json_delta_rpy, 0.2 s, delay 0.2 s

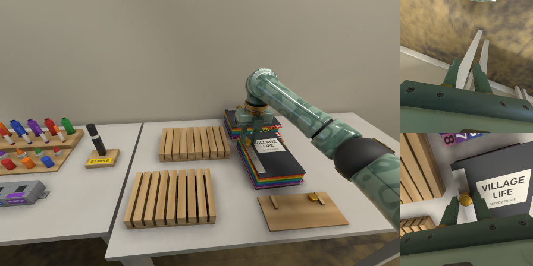R 606 -291 938, 0 0 -100, -10 -99 0, 32. L 294 149 662, 19 -22 -96, 8 97 -21, 28. Base. Head -12 37. Camera 172 -18 1337, 78 -17 -61, -21 -98 0

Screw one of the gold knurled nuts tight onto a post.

{"right": {"position": {"x": 0.5, "y": -0.4, "z": -0.1}, "rotation": {"roll": 0.0, "pitch": 0.1, "yaw": 13.8}, "grip": 0.19}}
